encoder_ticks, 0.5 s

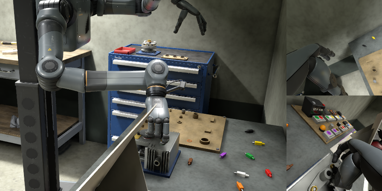R joints 9 51 -13 94 12 -95 98, 518 -541 84, 4 -5 -100, 8 -100 5, 1, tips 16 33 107, 25 58 109, 6 44 64, -14 42 57. L joints 80 39 -57 104 55 -95 74, 606 -13 363, 0 0 -100, -100 0 0, 96, tips 17 13 122, 29 -106 123, 6 -107 125, -18 -107 121. Torso joints 746. Base. Camera 524 -1417 522, -7 95 -32, 99 9 4
2149,2626,1901,3116,2180,964,3161,1,16,33,107,25,58,109,6,44,64,-14,42,57,2964,2493,1400,3227,2671,968,2886,96,17,13,122,29,-106,123,6,-107,125,-18,-107,121,746,0,0,2048

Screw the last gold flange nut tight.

1938,2814,1984,3209,2446,1472,2643,4,17,31,107,25,60,109,6,44,68,-14,41,60,2963,2493,1400,3224,2671,970,2884,96,17,13,122,29,-106,123,6,-107,125,-18,-107,121,746,0,0,2048
